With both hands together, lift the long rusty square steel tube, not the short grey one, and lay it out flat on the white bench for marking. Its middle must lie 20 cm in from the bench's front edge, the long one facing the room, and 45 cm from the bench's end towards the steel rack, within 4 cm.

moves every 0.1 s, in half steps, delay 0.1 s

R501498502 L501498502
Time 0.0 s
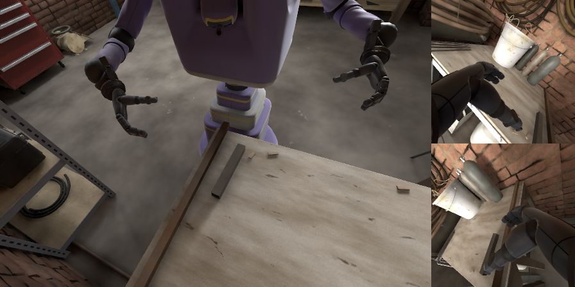C553 R446591347594530483472535410082t517489604i526592607m507592607e402585450 L583589355413534465459489591083t517511604i526408607m507408607e612580466

hold
Re487486499
Re477476499
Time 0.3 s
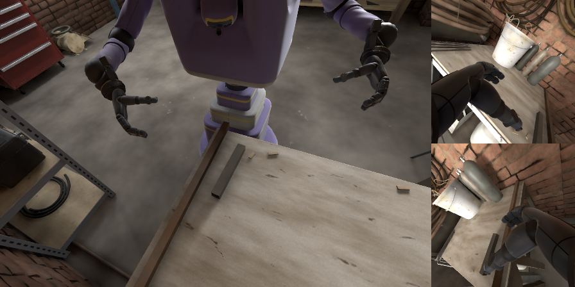C553 R446591347594530483472535410082t517489604i526592607m507592607e402585450 L583589355413534465459489591083t517511604i526408607m507408607e612580466

R500496503500502497500t500506501i500493500m500493500e481480501 L497498502t500494501i500507500m500507500
R503500505502504489500t500511501i500488500m500488500e495498506 L490498500495504496500t500489501i500512500m500512500
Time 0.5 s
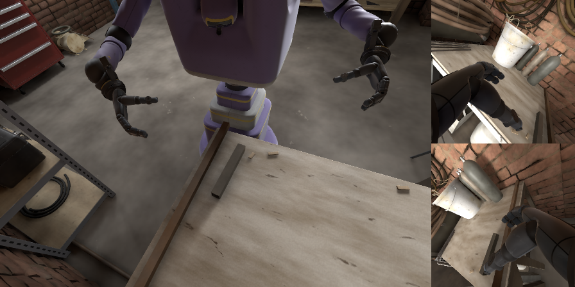C553 R446591347594530483472535410082t517489604i526592607m507592607e400582450 L583589355413534465459489591083t517511604i526408607m507408607e612580466

R506502505503508480500t500511501i500488500m500488500 L481500494491508491500t500489501i500512500m500512500
R511506509507512468500t500512500i500488500m500488500 L472502488486512488500t500489500i500512500m500512500
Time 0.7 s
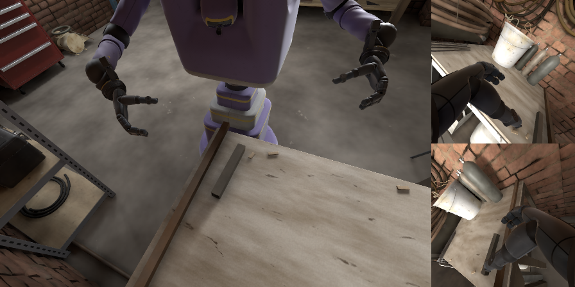C553 R446591347595527482472536411076t517494605i526586607m507586607e399581451 L582589355413534465460491591076t517506605i526414607m507414607e612580466

R517508510510514459500t500506501i500497500m500499500 L462502485482514485500t500494501i500503500m500501500
R518510512514516451500t501518500i500489499m500494500 L454504483480516482500t500482500i500511499m500506500
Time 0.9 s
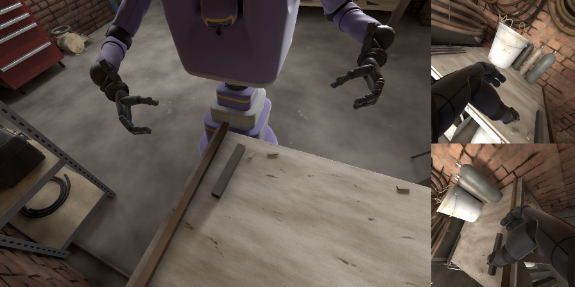C553 R447592348596516478473542413062t517501606i526579607m507579607e400584453 L579590354413537467464497593062t517499606i526421607m507421607e612582464

R521510512515518445500t500507500i500496500m500498500 L450506481478520479500t500493500i500504500m500502500
R524512513517518444500t501516498i500488498m500493499 L449506480477520477500t501484498i500512498m500507499
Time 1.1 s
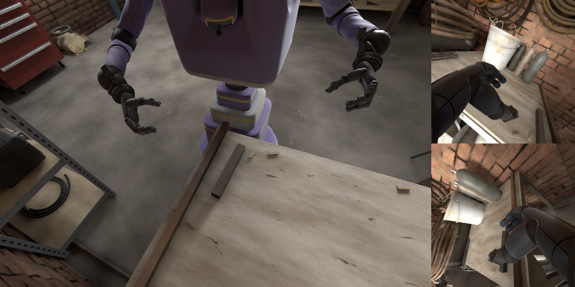C553 R449593349596500473477551417054t517507606i526577607m507577607e403588455 L574591352414540470470507595055t517494606i526423607m507423607e612584460

R525514514518516446500t499493500i500501500m500501500 L448506478477520477500t500506500i500499500m500499500
R525512514520514445500 L446506479477520477500t500508500
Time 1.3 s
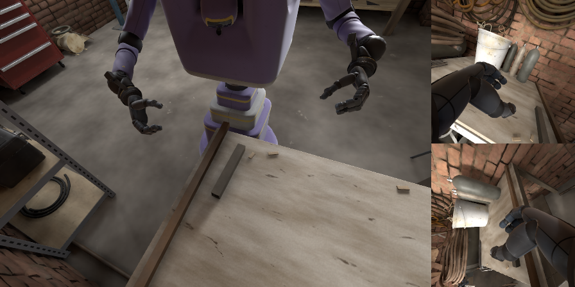C553 R452594350592481466483561422043t517514606i526572606m507572606e407592459 L568592349415545472478518596043t517486606i526428606m507428606e613587456

R526514513521514443500 L443508479477522477500
R526514513521512446500 L443508479477522477500
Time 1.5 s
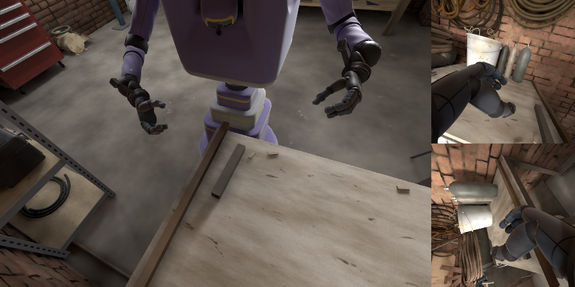C553 R454595351584465459493569428047t517510606i526573606m507573606e412596462 L562593347417550475488528595047t517489606i526427606m507427606e613589451

R528514515522512448500 L445508478476522476500
R528514515524510447500 L443510479474522477500
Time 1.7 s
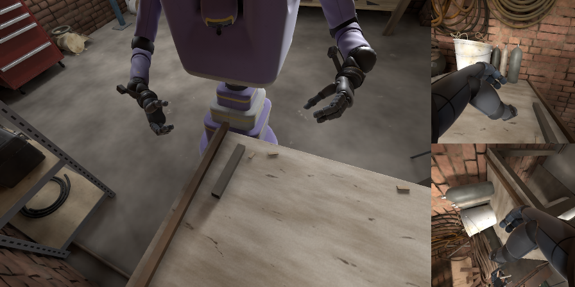C553 R457596352573452451505575434052t516506606i526574607m507574607e416600464 L556594344419555477499537593052t517493606i526426607m507426607e614591445

R529514514525508446500 L442510480474522477500
R529514514526508447500 L441510478476522476500
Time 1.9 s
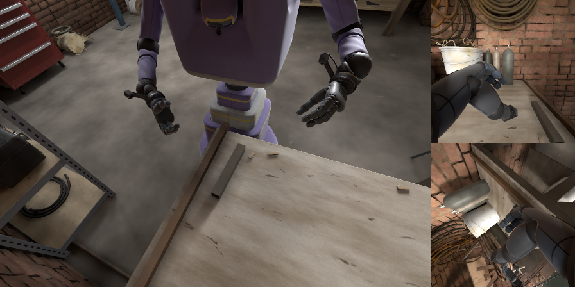C553 R460598353560443444519578440053t516506606i526574607m507574607e421602467 L549596342423560478510546588053t517494606i526426607m507426607e615592438

R530514515529508448500 L439512477474522474500
R530512515530508449500 L439512477473522475500
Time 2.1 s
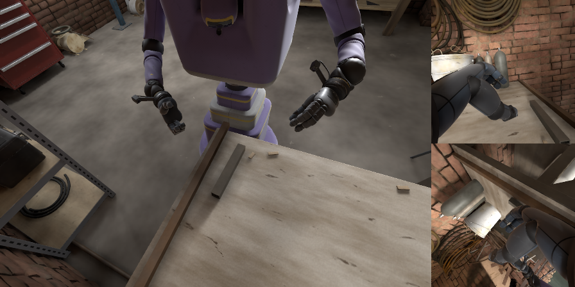C553 R462600354545438436533578448053t516506606i526574607m507574607e424604469 L543597339427564478522553582053t517494606i526426607m507426607e615594431

R529514516530508449500 L437514476472524474500e486510429
R529514516530506449500 L437514476473524472500e483508427
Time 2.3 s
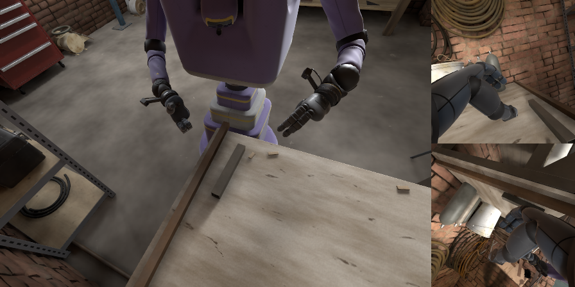C553 R465601355531438428548576455053t516506606i526574607m507574607e425605471 L536599336431569477534559573053t517494606i526426607m507426607e614595423

R530514515533506450500 L437516476473524472500e481504425
R529512514534506451500 L437518476472524474500e477502426
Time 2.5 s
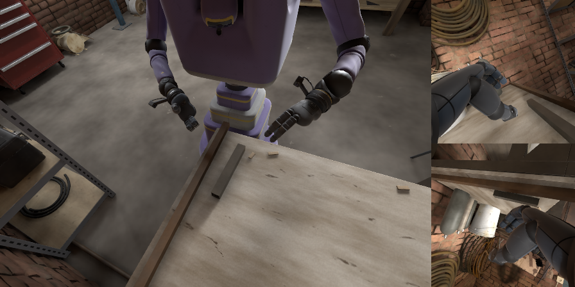C553 R468604357517443420561570463053t516506606i526574607m507574607e426605472 L529601333437573475547562563053t517494606i526426607m507426607e612596415

R529516516535508453500 L434518476472526474500e470500426
R530516515538508453500 L431518475470526472500
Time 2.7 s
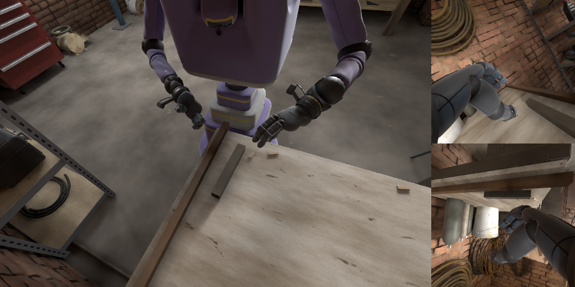C553 R471605358505451413573562470053t516506606i526574607m507574607e422603471 L521604330442577473559563551053t517494606i526426607m507426607e610596407

R530516515538508453500 L431518475470526472500
R530518515539508455500 L431522475470526472500
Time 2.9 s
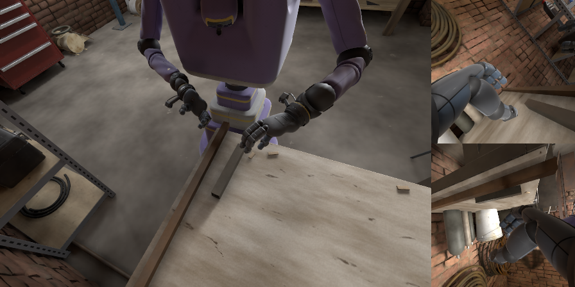C553 R475608359494465407582551476053t516506606i526574607m507574607e419602468 L514606327447579469570561538053t517494606i526426607m507426607e606596399

R530518515540510457500 L431522475470526472500
R529518514542512458500 L428522475470528472500
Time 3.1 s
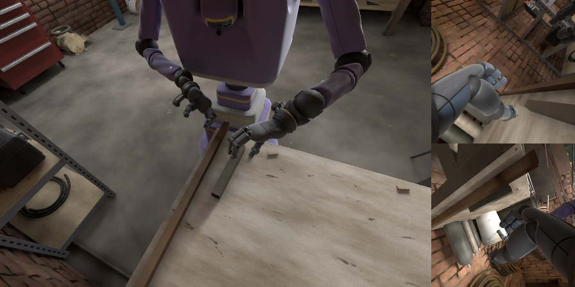C553 R478611360486481403590539480053t516506606i526574607m507574607e418601466 L506609324453581465579556523053t517494606i526426607m507426607e601595391

R531520513543512460500 L428524475469528470500
R532518514544514462500 L428526475469526470500
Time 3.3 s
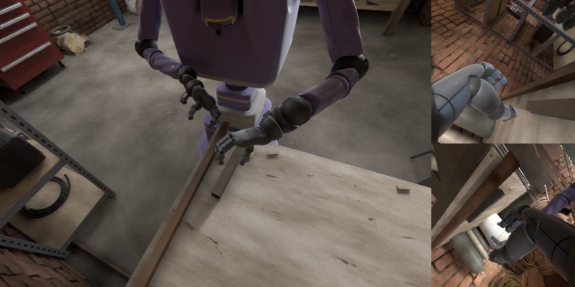C553 R481614362480500402594527481053t516506606i526574607m507574607e419601464 L498612321458581460587549508053t517494606i526426607m507426607e594594384

R531520513545516466500 L428528475469526470500
R531522513546518468500 L427528476469528470500
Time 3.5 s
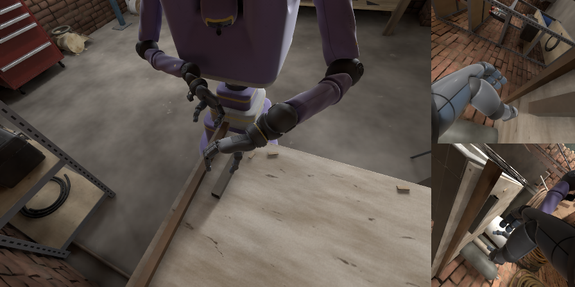C553 R484617363476520405596516479053t516506606i526574607m507574607e420601461 L490615318463581454592539493053t517494606i526426607m507426607e587592378

R530524511544522469500 L428528475469528470500
R527522510539522475500 L437526476472524474500
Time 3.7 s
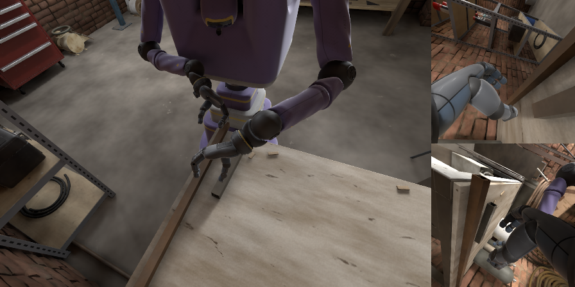C553 R487620364474539412596508475053t516506606i526574607m507574607e424602459 L482619315466579448594526479053t517494606i526426607m507426607e578590373

R523518508532518480500 L448522482477520477500
R516512506524514485500e521502481 L462516488483514483500
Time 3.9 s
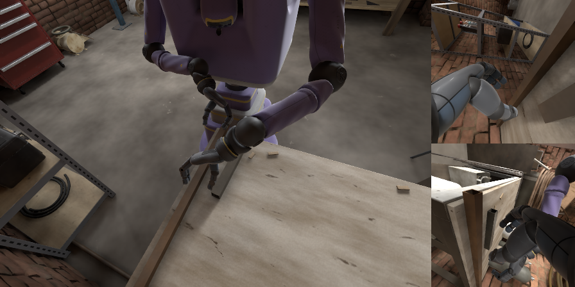C553 R490623365471555421595503467053t516506606i526574607m507574607e428603458 L474622312469576443594513468053t517494606i526426607m507426607e570588369

R511508505516512491500e512498482 L473510492488510489500
R507504503509508496500e509500489 L483504497494506495500
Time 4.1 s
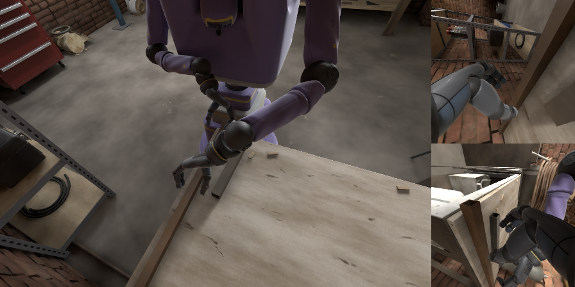C553 R492625366471564429593500462053t516506606i526574607m507574607e431604456 L470624310471574439592504462053t517494606i526426607m507426607e564586367

R504502502506504498500 L493500500496504498500
hold
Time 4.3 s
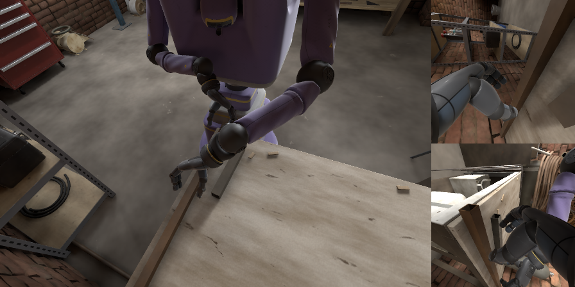C553 R493626366470567433591500459053t516506606i526574607m507574607e432604455 L468625309471572437591501459053t517494606i526426607m507426607e561585366

hold
hold
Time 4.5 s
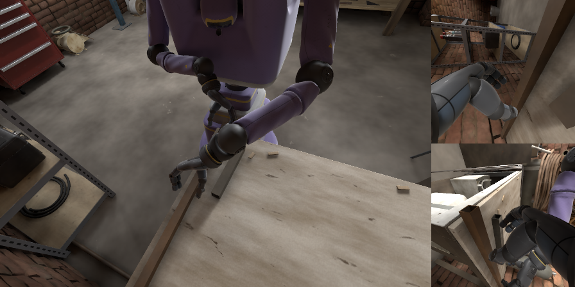C553 R493626366470568434591500459053t516506606i526574607m507574607e433604455 L467625309471572437591500458053t517494606i526426607m507426607e561585366

hold
R500496503
L502494503
R501496504
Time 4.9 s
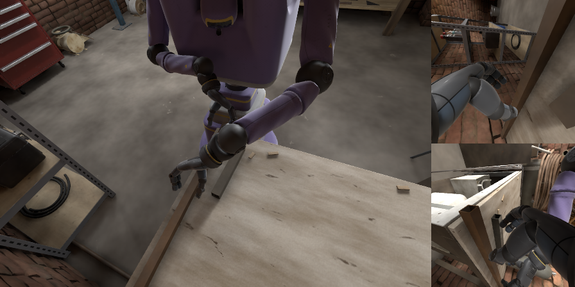C553 R493626366470568434591500459053t516506606i526574607m507574607e433604455 L467625309471572437591500458053t517494606i526426607m507426607e561585366

L501496504
hold
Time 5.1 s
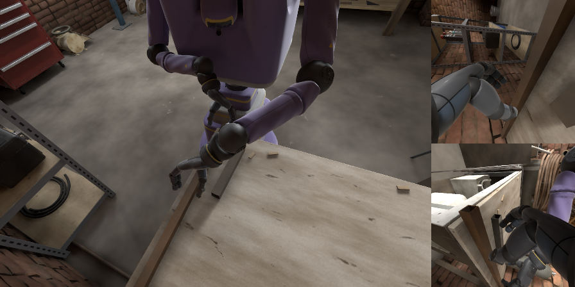C553 R493626367470568434591500459053t516506606i526574607m507574607e433604455 L467625309471572437591500458053t517494606i526426607m507426607e561585366

hold
R502520506t501502499i500495500m500495500 L488520501t500495500i500505500m500505500
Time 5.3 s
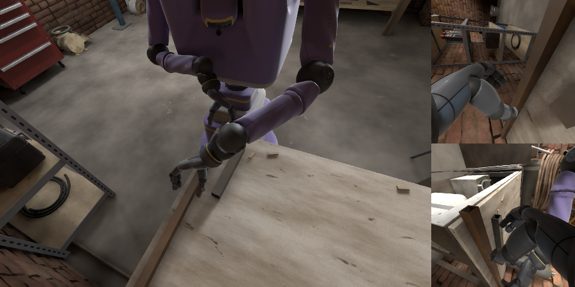C553 R493626367470568434591500459053t516506606i526574607m507574607e433604455 L467625310471572437591500458053t517494606i526426607m507426607e562585366

R504540512 L479542498
R503544515499500498500t500503500i500495500m500495500 L479546498500498497500t500495500i500505500m500505500
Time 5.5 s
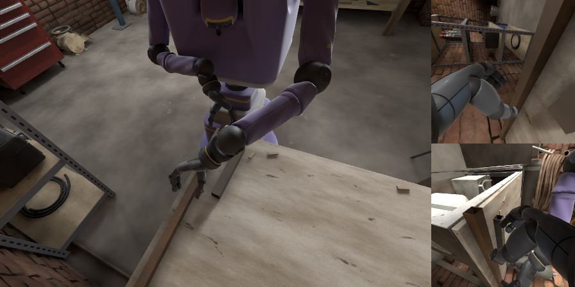C553 R494630367469568434591500459050t517507606i526572607m507572607e433604456 L466629309471572437591500458049t517492606i526428607m507428607e560585366

R505540514t500505500i500495500m500495500 L486540498t500496500i500505500m500505500
R504528509t500505500i500495500m500495500 L493530497500500500500t500496500i500505500m500505500
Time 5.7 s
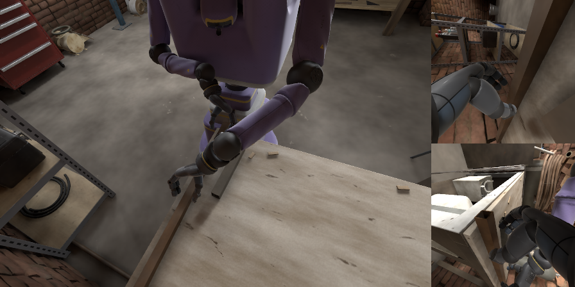C553 R494634369470568433591500459045t517508606i526569607m507569607e434605458 L463634309472573437591500459043t517489606i526431607m507431607e555585367

R505516507i500495500m500495500 L498518497i500505500m500505500
R501508504t500504500i500495500m500495500 L500506500t500496500i500505500m500505500
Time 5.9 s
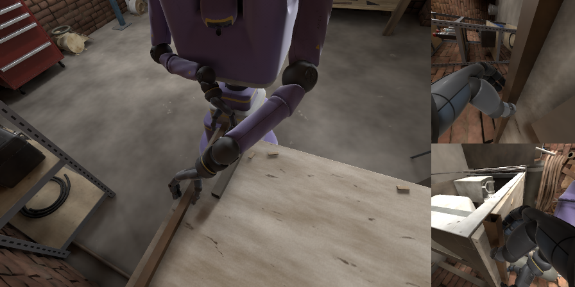C553 R494637369470568433591500459039t517511606i526566607m507566607e434606460 L463637308472573437591500459038t517487606i526434607m507434607e552585368

Rt500504500i500495500m500495500 L500498503t500496500i500505500m500505500
Rt500504500i500495500m500495500 Lt500496500i500505500m500505500
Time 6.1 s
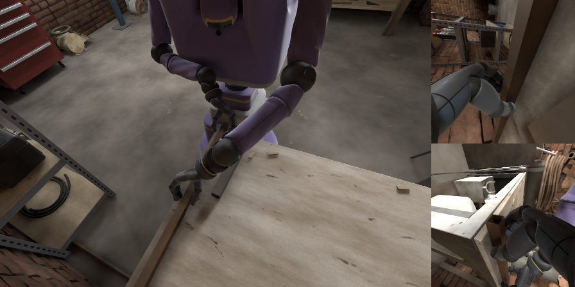C553 R495638370470568433591500459034t517513606i526563607m507563607e435606460 L463638308472572437591500459033t517485606i526437607m507437607e551585368

Rt500504500i500495500m500495500 Lt500496500i500505500m500505500
Rt500504500i500497500m500495500 Lt500496500i500505500m500505500
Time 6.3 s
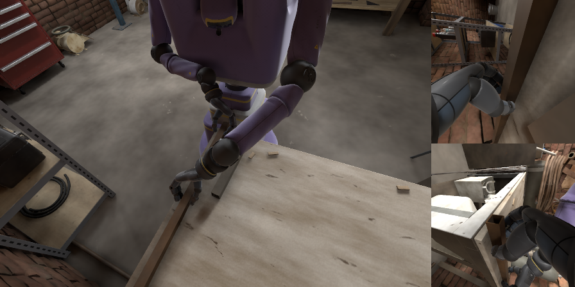C553 R495638370470568433591499459029t517516606i526561607m507561607e435606460 L463638308472573437591500459028t517483606i526440607m507440607e551585368

Rt500504500i500501500m500500499 Lt500495500i500505500m500505500
Rt500504500i500501500m500501500 Lt499495500i500505500m500505500
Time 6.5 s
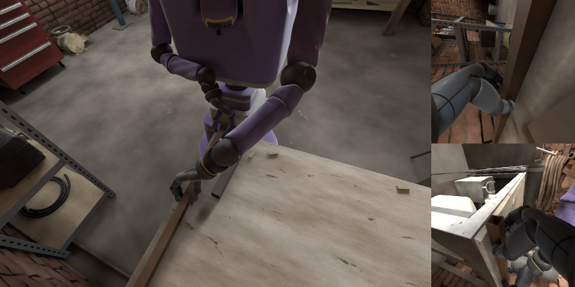C553 R495638370470568433591500459025t517518606i526559607m507559607e435606460 L463638308472573437591500459023t517481606i526443607m507443607e551585368

Rt500505500 Lt500494499i500504499m500502499
Rt500505500i500501500 Lt501482495i500511495m500506497
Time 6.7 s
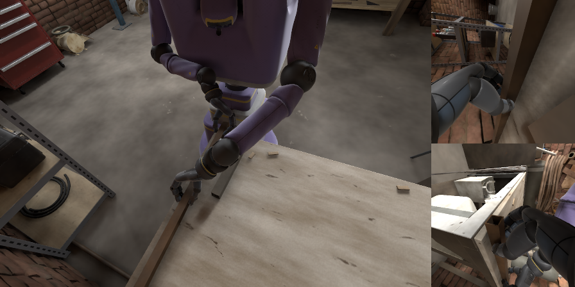C553 R494638370470568433591500459024t517520606i526560607m507560607e435606460 L463638308472573437591500459021t517480606i526444607m507444607e551585368

Rt500505500 Lt503470489i500519491m500510496
Rt500505499i500495499m500497499 Lt503468486i500521489m500511495
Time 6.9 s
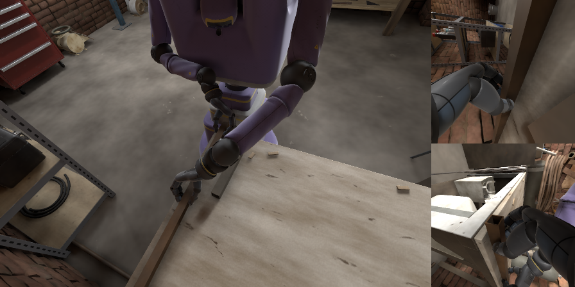C553 R494638370470568433591500459021t517523606i526560607m507560607e435606460 L463638308472573437591500459018t517478605i526445606m507445606e551585368

Rt501517495i500487496m500492498 Lt503467486i500522489m500513495
Rt503527489i500479491m500488496
Rt503530487i500478490m500488496
Rt503531486i500478490m500487496 L500496503
L498494504
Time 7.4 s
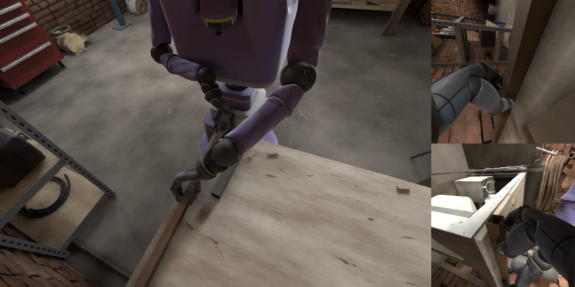C553 R494638370470568433591500459018t517525605i526558606m507558606e435606460 L463638308472573437591500459018t517478606i526445606m507445606e551585368

hold
hold
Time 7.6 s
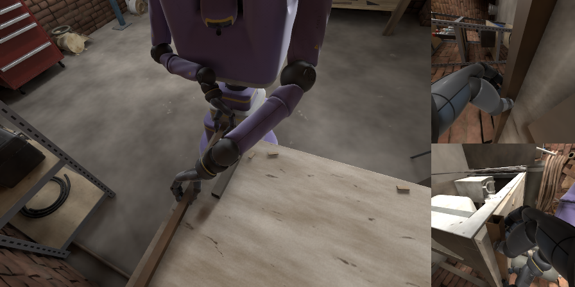C553 R494638370470568433591499459017t517525605i526558606m507558606e435606460 L463638308472573437591500459018t517478606i526445606m507445606e551585368

hold
R501492502 L500488503
R502484503 L500480503
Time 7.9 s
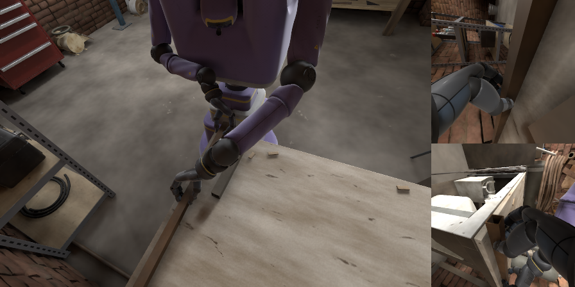C553 R494638370470568433591499459017t517525605i526558607m507558607e435606460 L463638308472573437591500459018t517478606i526445606m507445606e551585368

R503470505 L502468506
R500462510 L501456509498498501500
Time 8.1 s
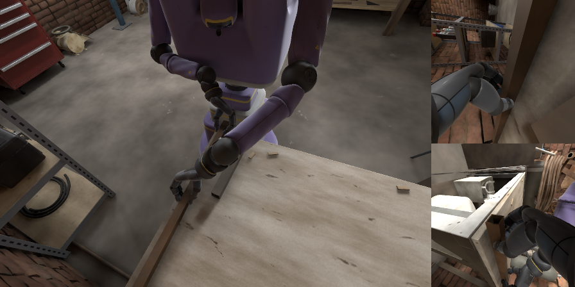C553 R495636370470568433591499459017t517525605i526558607m507558607e435606460 L463636308472573437591500459018t517478606i526445606m507445606e552585368

R485450518500494500500 L496440512498494501500
R464444525500488500500 L489430515498488501500
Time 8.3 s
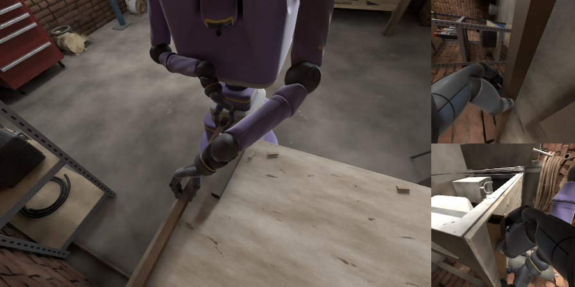C553 R495631371471568433591499459017t517525605i526558607m507558607e434606460 L463633309473573437591500460018t518478606i526445606m507445606e554585367

R437456539500482500500 L480436527498480501500
R416474552501476502500 L474456536500476500500
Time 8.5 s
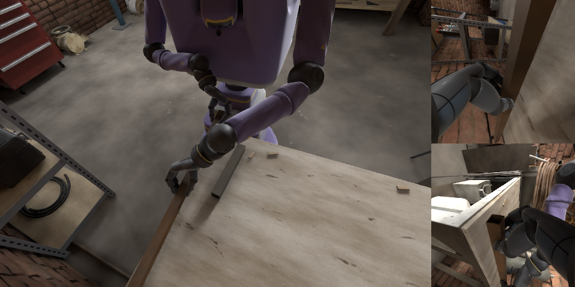C553 R490625374475568431594499465017t517525605i526558607m507558607e427604460 L462626311476573436594500465018t518478606i526445606m507445606e556585367

R407488558501474502500 L466476546500474500500
R406494561500476500500 L462486551497474500500
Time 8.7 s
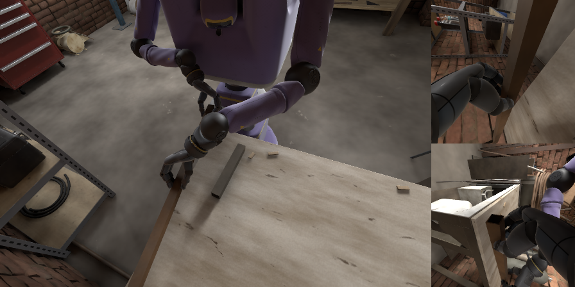C553 R480623380481568429597500474017t517525605i526558607m507558607e415599464 L459623314482573434596500474018t518478606i526445606m507445606e555587369

R410498563500478500500 L463490558497478500500
R411500568500478500500 L465490564498480501500e454528557
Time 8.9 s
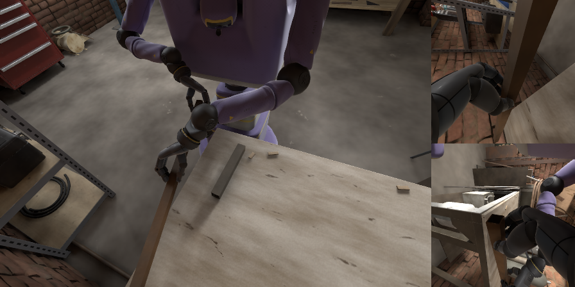C553 R470623387487568428598500482017t517525605i526558607m507558607e402591469 L455623320489572432599499483018t518478606i526445606m507445606e551590374

R414500573500478500500 L465492571500480500500e453526562
R421500573500480500500 L467492575500480500500e460516550
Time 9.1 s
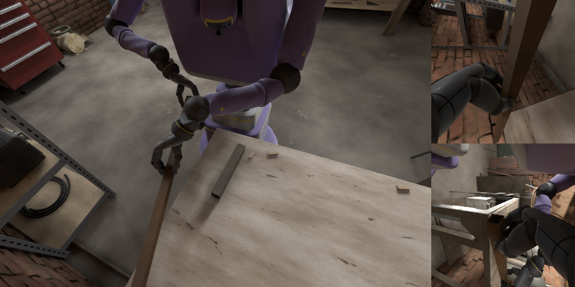C553 R461623394494568427600500491017t517525605i526558607m507558607e392581476 L452623326494573431600500491018t518478606i526445606m507445606e546593380

R443500558500486500500 L477490561498484501500e477506526
R463500541500490500500 L488490545497490500500e488502511
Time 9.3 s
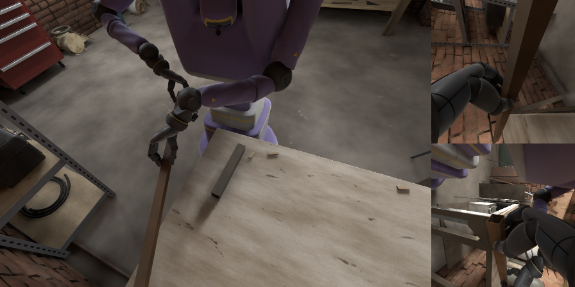C553 R453623402499568427600500498017t517525605i526558607m507558607e384569482 L448622334498573431600500498018t518478606i526445606m507445606e542596386

R471500532500490500500 L492492537499492498500e491500504
R473500531500492500500 L492490537500492500500e490498502
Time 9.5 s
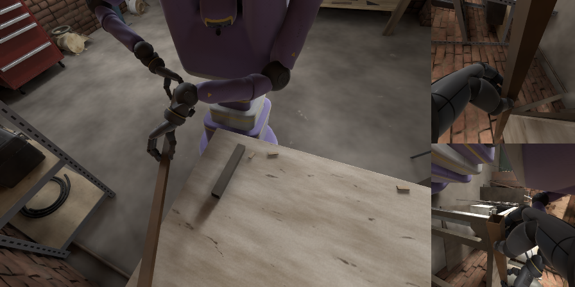C553 R450623406502568427600499502017t517525605i526558607m507558607e381562485 L447623338501572431600500501018t518478606i526445606m507445606e541596387

R476500532500492500500 L492490537500490500500e492498503
R484500529500492500500 L500490534498490501500e495500503
